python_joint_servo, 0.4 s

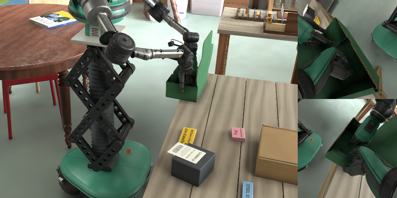R joints 52 46 -77 97 79 -55 -40, 409 -108 854, -1 -16 -99, 10 98 -16, 16, tips 15 34 125, 15 86 125, 6 43 72, -10 40 66, -21 39 60. L joints 39 30 -64 92 56 -65 -46, 415 47 823, 15 25 -96, 5 96 26, 15, tips 15 -26 125, 15 -67 126, 7 -44 74, -10 -40 66, -22 -39 59. Torso joints 358. Base. Camera 608 -1784 1710, -18 86 -48, 97 23 3
right.servo_j([0.916, 0.802, -1.341, 1.692, 1.381, -0.963, -0.706])
right.gripper.move(0.016)
right.move_thumb(0.015, 0.034, 0.125)
right.move_index(0.015, 0.086, 0.125)
right.move_middle(0.006, 0.043, 0.072)
right.move_ring(-0.010, 0.040, 0.066)
right.move_little(-0.021, 0.039, 0.060)
left.servo_j([0.688, 0.524, -1.116, 1.606, 0.983, -1.143, -0.802])
left.gripper.move(0.015)
left.move_thumb(0.015, -0.026, 0.125)
left.move_index(0.015, -0.067, 0.126)
left.move_middle(0.007, -0.044, 0.074)
left.move_ring(-0.010, -0.040, 0.066)
left.move_little(-0.022, -0.039, 0.059)
torso.move(0.358)
base.move(0.000, 0.000, 0.000)

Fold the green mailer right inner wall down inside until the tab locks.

right.servo_j([0.912, 0.801, -1.344, 1.682, 1.383, -0.964, -0.712])
right.gripper.move(0.000)
right.move_thumb(0.021, 0.078, 0.097)
right.move_index(0.019, 0.043, 0.115)
right.move_middle(0.006, 0.045, 0.068)
right.move_ring(-0.009, 0.040, 0.061)
right.move_little(-0.020, 0.039, 0.055)
left.servo_j([0.687, 0.521, -1.120, 1.594, 0.979, -1.144, -0.805])
left.gripper.move(0.019)
left.move_index(0.014, -0.075, 0.127)
left.move_middle(0.006, -0.044, 0.074)
left.move_little(-0.021, -0.039, 0.059)
